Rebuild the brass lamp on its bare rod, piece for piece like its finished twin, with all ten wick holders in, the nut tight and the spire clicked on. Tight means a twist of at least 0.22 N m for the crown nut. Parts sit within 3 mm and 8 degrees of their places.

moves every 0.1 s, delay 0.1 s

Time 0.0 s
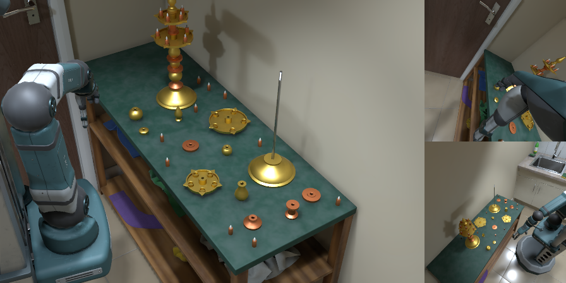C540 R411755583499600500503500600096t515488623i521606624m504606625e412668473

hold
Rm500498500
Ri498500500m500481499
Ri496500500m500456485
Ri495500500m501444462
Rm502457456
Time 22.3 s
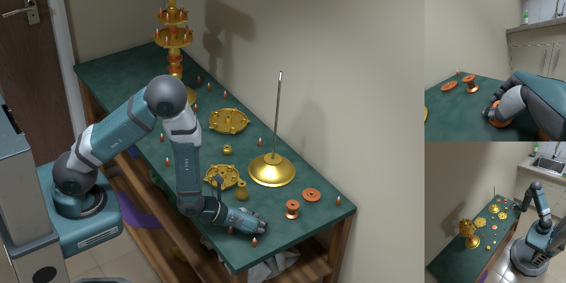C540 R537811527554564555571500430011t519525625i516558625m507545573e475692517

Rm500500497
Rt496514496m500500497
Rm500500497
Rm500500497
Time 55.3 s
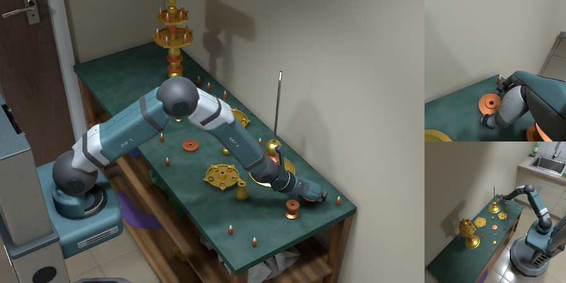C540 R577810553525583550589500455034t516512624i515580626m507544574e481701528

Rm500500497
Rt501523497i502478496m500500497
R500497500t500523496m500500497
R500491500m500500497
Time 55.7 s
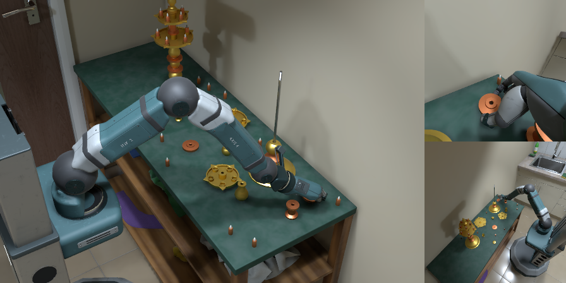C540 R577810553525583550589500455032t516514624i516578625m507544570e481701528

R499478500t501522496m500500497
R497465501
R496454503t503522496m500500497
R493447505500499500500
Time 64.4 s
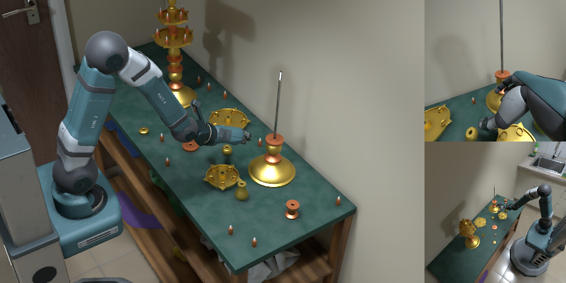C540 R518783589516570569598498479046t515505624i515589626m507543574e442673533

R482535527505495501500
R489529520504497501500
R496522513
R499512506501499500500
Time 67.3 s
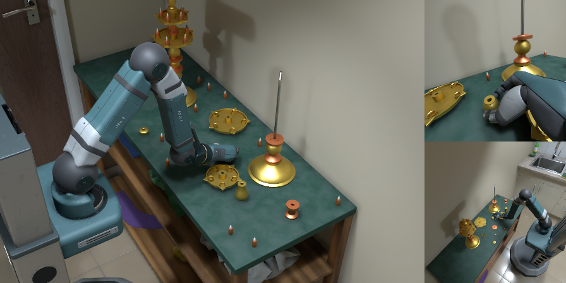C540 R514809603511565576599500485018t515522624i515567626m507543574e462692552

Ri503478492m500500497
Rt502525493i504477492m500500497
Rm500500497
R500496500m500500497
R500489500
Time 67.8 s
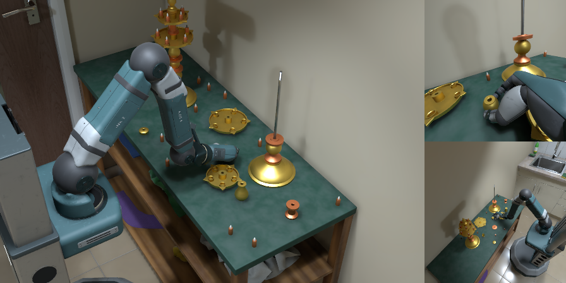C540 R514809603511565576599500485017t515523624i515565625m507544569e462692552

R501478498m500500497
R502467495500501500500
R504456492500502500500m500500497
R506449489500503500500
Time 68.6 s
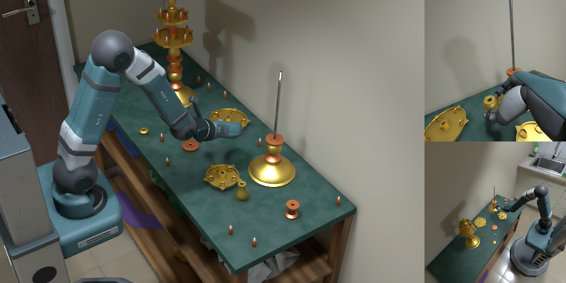C540 R517779596515564575598500480017t514523624i515565625m507544564e441673534

R510446484500504500500
R511446484500504500500
R511445484500504500500
R513445483500505500500
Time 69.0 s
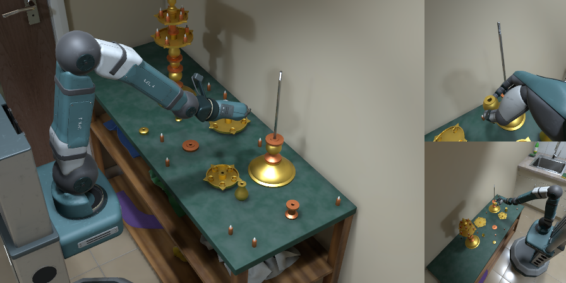C540 R521756590520564574597500474017t514523624i515565625m507545563e425667522

R514446484500504500500
R515447485500504500500
R518447487500504500500
R523448489500504500500
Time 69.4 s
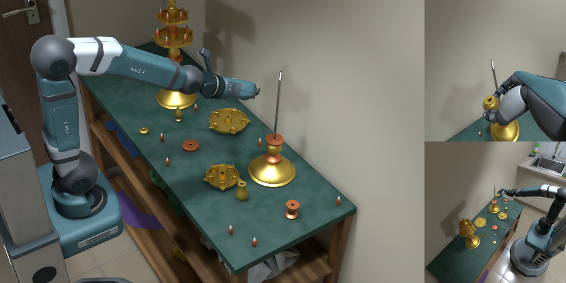C540 R527733583524564572595500468017t514523624i515565625m507545563e414666516

R528452493500504499500
R532458497500503499500
R532468501500502500500
R529481503500502500500
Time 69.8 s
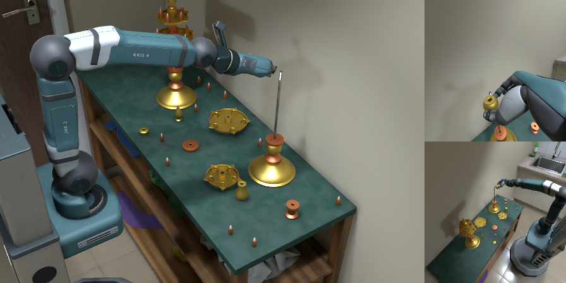C540 R538713580528564571593500463017t514523624i515565625m507545563e416666517

R522494502
R513504501
R507507501
R503506500
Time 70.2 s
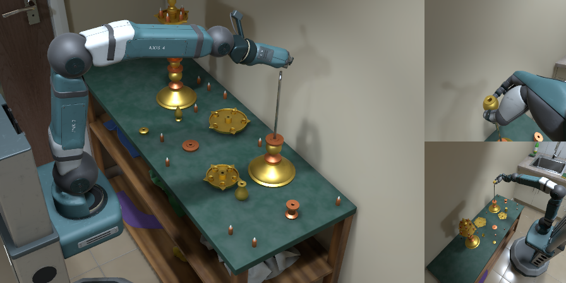C540 R548709581529565570592500461017t514523624i515565625m507545563e424667520

hold
R500500500
hold
R500500500
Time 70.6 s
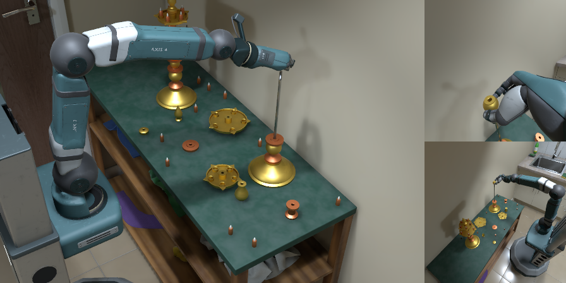C540 R549711581530565570592500461017t514523624i515565625m507545563e425667520

hold
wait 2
R500501500
R500502500
R501504500
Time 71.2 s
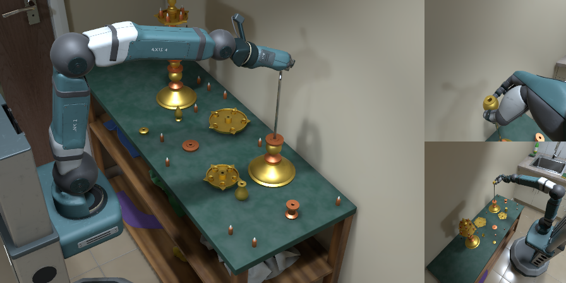C540 R549711581530565570592500461017t514523624i515565625m507545563e425667520

R501504500
R501504499
R500504499
R500504500
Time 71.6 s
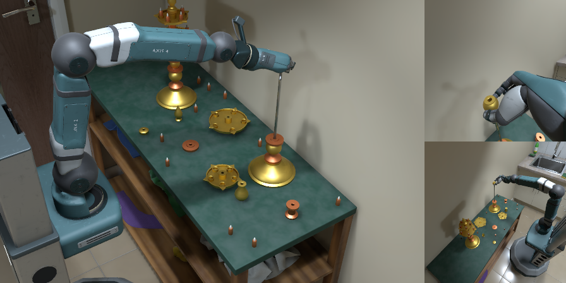C540 R549713581530565570592500461017t514523624i515565625m507545563e425667520

R500504500
R500505500
R500505499
R500505500
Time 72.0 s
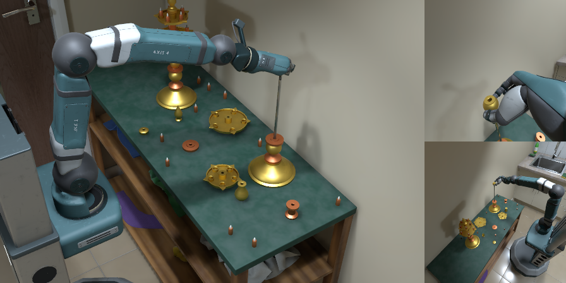C540 R549715581530565570592500461017t514523624i515565625m507545563e426667520

R500505500
R499503500
hold
R500500500
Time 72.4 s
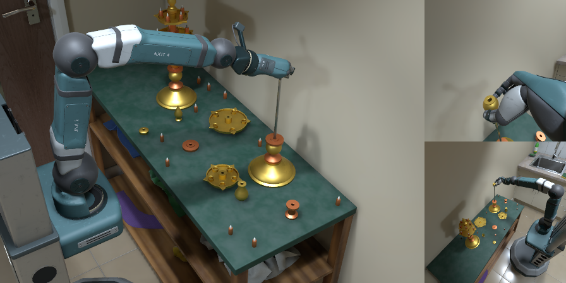C540 R549717581530565570592500461017t514523624i515565625m507545563e426667521

hold
hold
R500507499
R499516499
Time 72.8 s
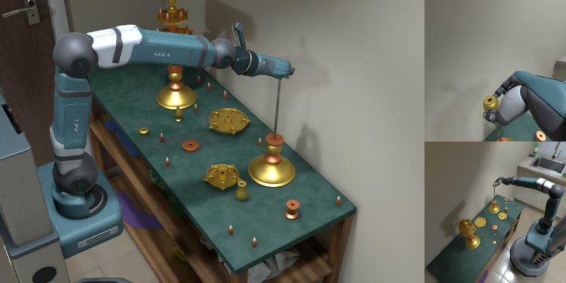C540 R549717581530565570592500461017t514523624i515565625m507545563e426667521

R500526500
R500533500
R499539500
R499542499
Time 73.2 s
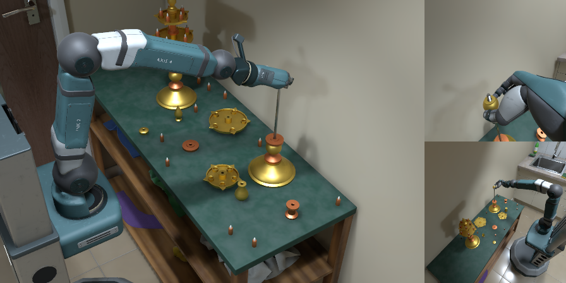C540 R549727581530565570592500461017t514523624i515565625m507545563e429668522

R500543499
R500543500
R500543500
R500542499
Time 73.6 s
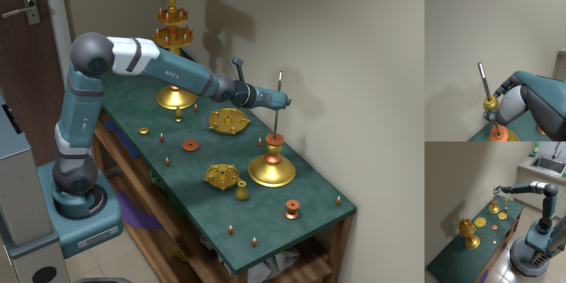C540 R549745581530565570592500461017t514523624i515566625m507545563e435670525

R499543499
R499542499
R500538500
R500532500
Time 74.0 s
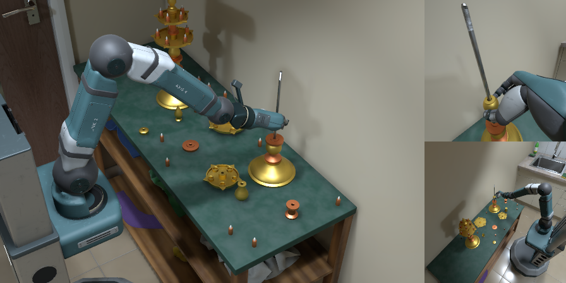C540 R549761581530565570592500461017t515523624i515566625m507545563e445673529

R500523499
R500515499
hold
hold
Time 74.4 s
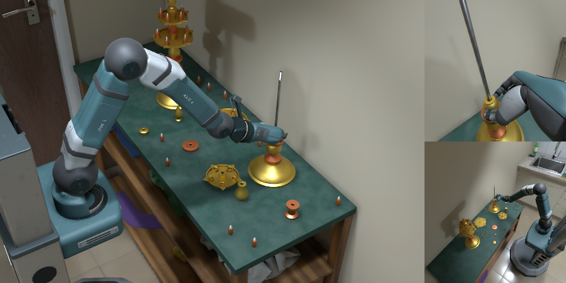C540 R549774581530565570592500461017t514523624i515566625m507545563e452677531

R499500500
hold
Rt502518495i503483495
Rt501506499i501494499
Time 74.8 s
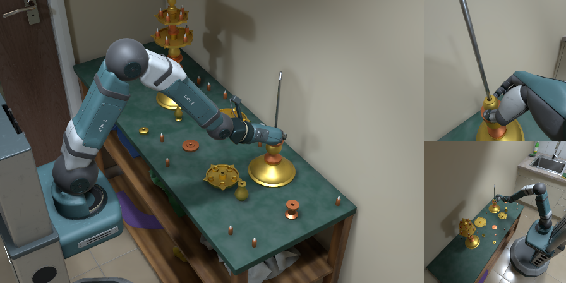C540 R549775581530564570592500461017t515523624i515566625m507545563e452677531

Rt500499500i500501500
Rt500497500i500503500
Rt500495500i500504500
Rt500484499i500518499m500499505
Rt500480500i500524499m500498507
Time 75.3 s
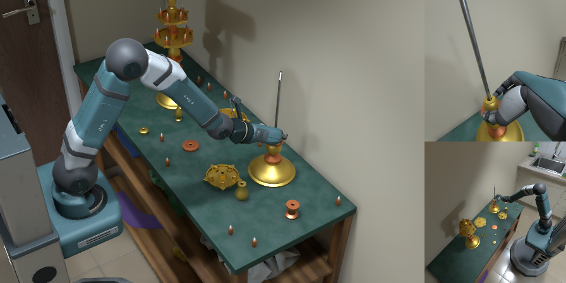C540 R549775581530565570592500461023t515519624i515570626m507545563e452677531

Rt500485500i500519499m499498508
Ri500508500m499500506
Rt500499500m499501505
Rm500501503
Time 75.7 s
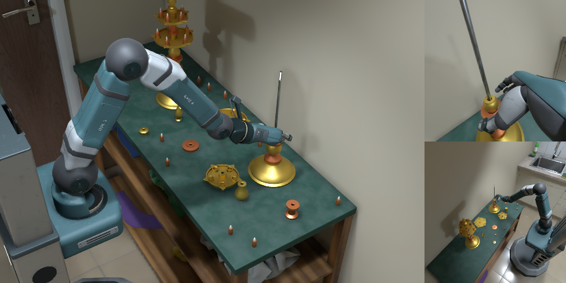C540 R549775581530565570592500461050t515502624i515592625m506543572e452677531

hold
R500499498
R494492491500501500500
R487486483500502500500
R477486482499501501500
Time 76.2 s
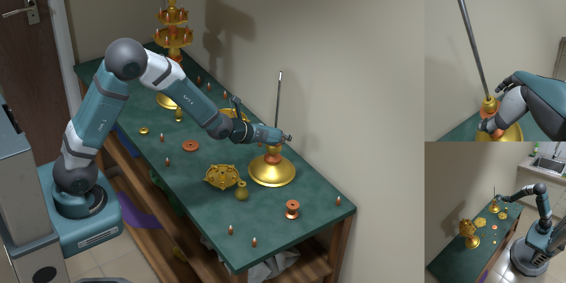C540 R548774580530565570592500460050t515502624i515591625m506543574e451676531

R470493488498499501500
R461502498496496501500
R454511507495492502500
R452517516495490502500
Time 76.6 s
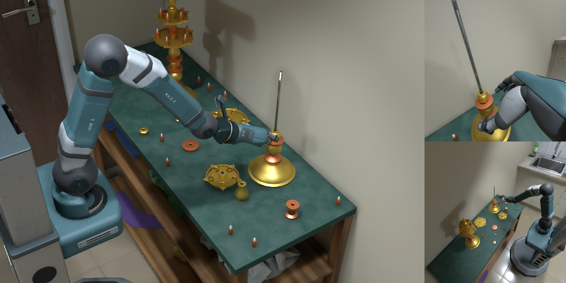C540 R536770575529567569592499462050t515502624i515591625m506543574e440671526

R453520522495488502500
R454521527494486502500
R455522530494485502500
R456523532494485501500
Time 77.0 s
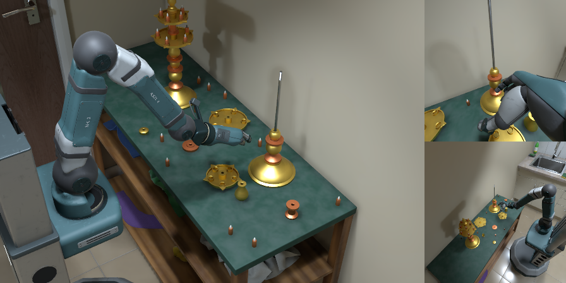C540 R518777581518572567597499475050t515502624i515591625m506543574e435670527

R456523533495484501500
R456523533495484501500
R456524533494483501500
R459525533495483500500
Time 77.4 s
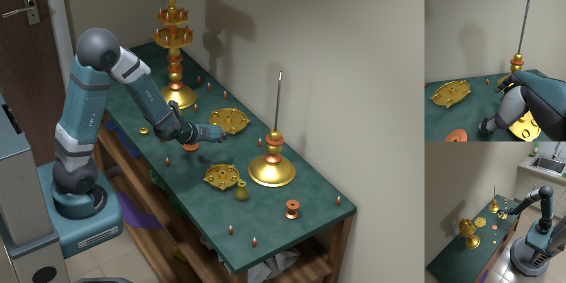C540 R500787593503578563600499496050t515502624i515591625m506543574e436671534

R463525532496485500500
R473523526497489500500
R483520518498493500500
R492512511499496500500
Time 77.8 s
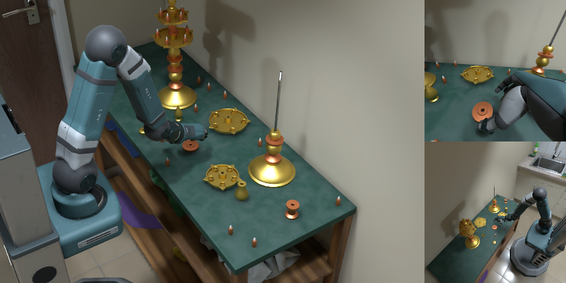C540 R483799606489583555598500519050t515502624i515591625m506543574e439675544

R497504505
hold
hold
hold
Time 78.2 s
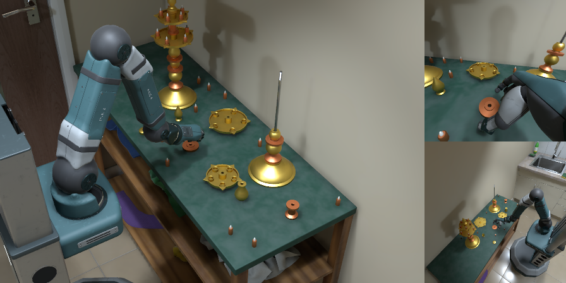C540 R481802608488583554597500523050t515502624i515591625m506543574e441677547

hold
R503505503
R506511505
R507516506500501500500
R506517504
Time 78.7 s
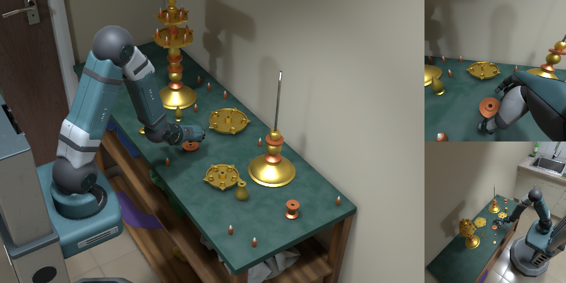C540 R482804609487583554597500523050t515502624i515591625m506543574e443679549

R503515502
R501511501
R500506500
hold
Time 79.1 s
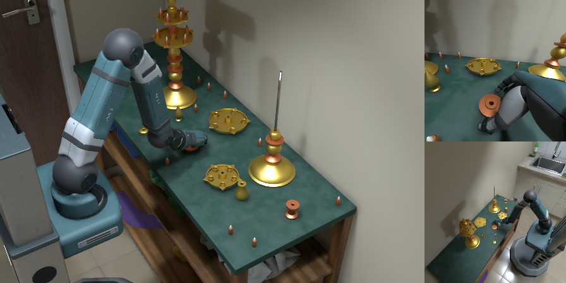C540 R484810611488583554597500522050t515502624i515591625m506543574e447684555

R501501499500500500500
hold
Rt499507500i500494500
Rt499513500i500488500
R500501500i500488500
Rt499512500i500488500
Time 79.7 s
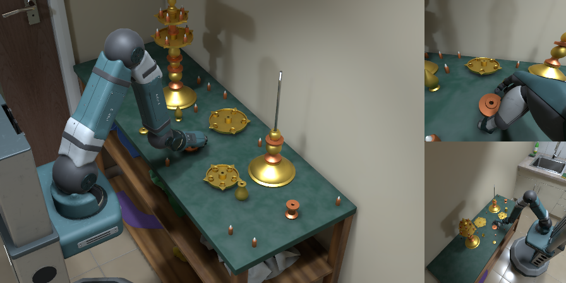C540 R484810611488583555598500522044t516506624i515587625m506543574e447684555

Rt499511500i500489500
Rt499502500i500497500
Rt500510499i501489499m500500498
Rt500518497i502482497m500500497
Rt500520497i502480496m500500497
Rt500522496i502478495m500500497
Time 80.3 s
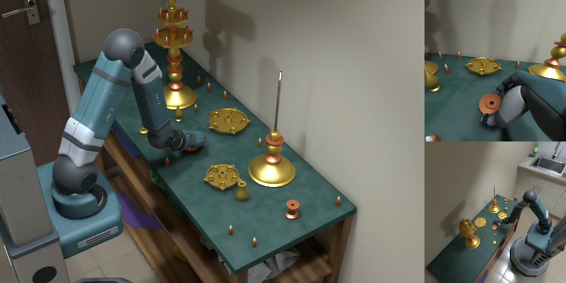C540 R484810611488583555598500522033t516513625i515579626m506544573e447684555

R500500499t500522496i502478495m500500497
R500494500m500500497
R501485499m500500497
R505472498500501500500
R510461497500502500500m500500497
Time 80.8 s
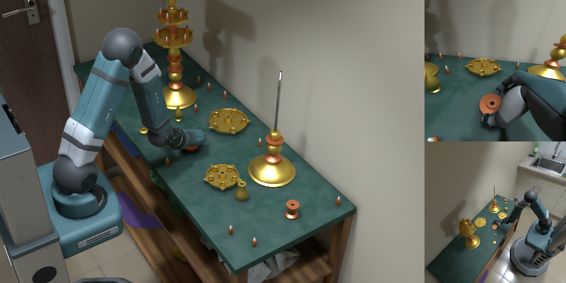C540 R484808611488583554598500522032t515514624i516578625m506544568e446682553

R516453495500504500500
R521450493500505500500t502522496m500500497
R525449493500505500500
R527449492500506500500
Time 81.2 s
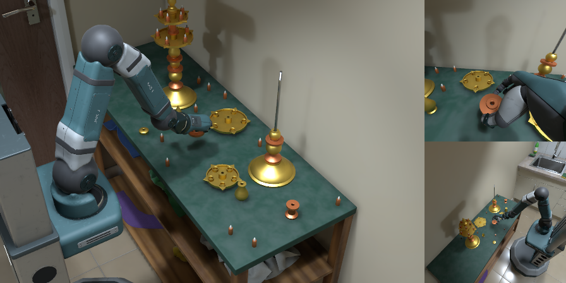C540 R489792609490583555598500518032t515514624i516578625m506544565e436673539

R528449492500506500500m500501499
R528449491500506500500
R528450491500505500500
R528450491500505499500
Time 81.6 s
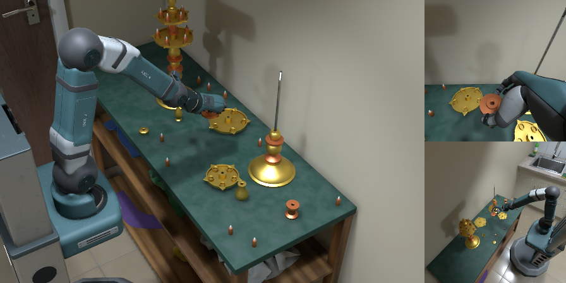C540 R501768606495583556600500509032t515514624i516578625m506544563e426668527

R529450490500505499500
R529450490500506500500t503522496i501479496
R529451489500506500500
R530452488500506500500
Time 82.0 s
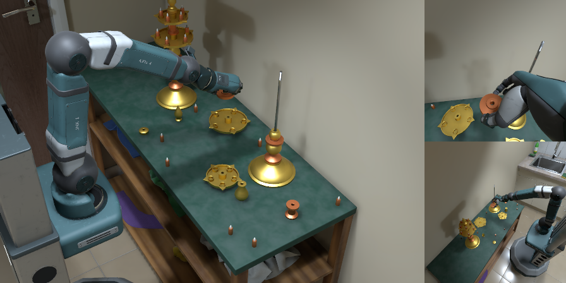C540 R513747602499583556600500501032t515514624i516578625m506545563e421667521

R531452487500506500500
R532453486500506500500
R533456484500506499500
R534458481500506499500
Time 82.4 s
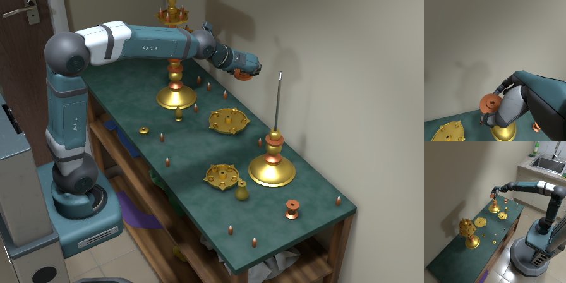C540 R526727597504583556600501492032t517514624i515578625m506545563e422667521

R536464477500507500500
R536470474500508500500
R532480476500507499500
R525490479500505499500
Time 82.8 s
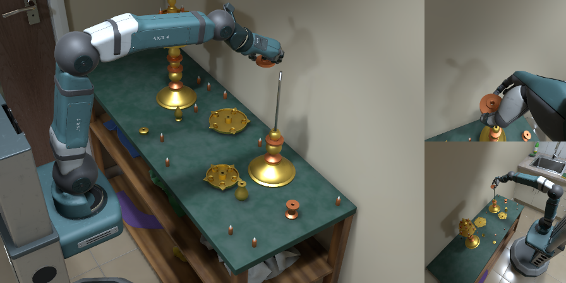C540 R541712588509583555598501482032t517514624i515578625m506545563e427668522

R517502485500504500500
R509508491
R504508495
R502504497500501499500
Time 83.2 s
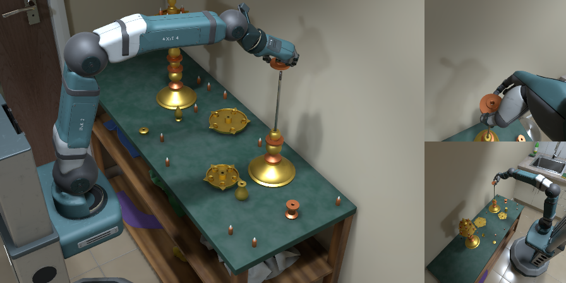C540 R548710583513583554597501477032t517514624i515578625m506545563e431669523

hold
hold
hold
R500500500
R501502501500500500500
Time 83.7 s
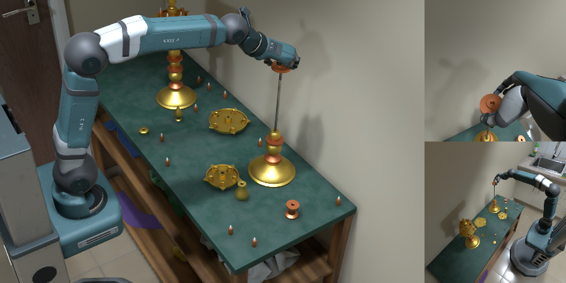C540 R549712582514583554597500476032t517514624i515578625m506545563e431669523

R501503501
R500503501
R500503501t500522496
R500503501
